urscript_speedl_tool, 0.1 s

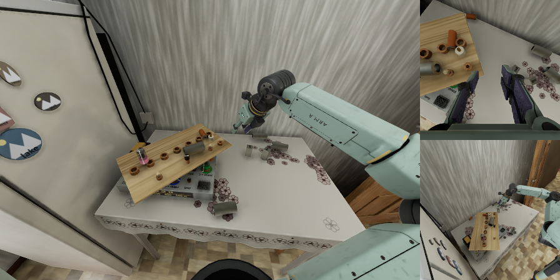R 127 325 493, -18 86 49, 93 -1 36, 46. Base. Head 20 38. Camera 564, 0 62 79, 100 0 0

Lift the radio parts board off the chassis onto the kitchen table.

speedl(in_tool([0.043, -0.149, 0.009, 0.36, -0.22, -0.57]), a=5)
rq_move(157)
set_base([0.000, 0.000, 0.00])
set_head([0.00, 0.00])
